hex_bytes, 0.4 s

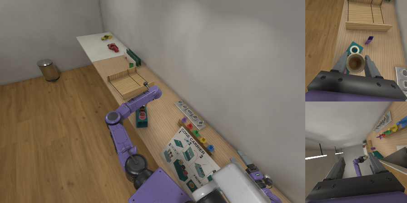R 484 690 310, -21 6 98, -1 100 -6, 70. L 1 806 842, -30 77 56, 88 -1 48, 50. Base. Camera 1065, 5 71 70, 100 -7 0

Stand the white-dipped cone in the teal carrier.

80080080080080080041C86080085E80B81780B7C3800800800
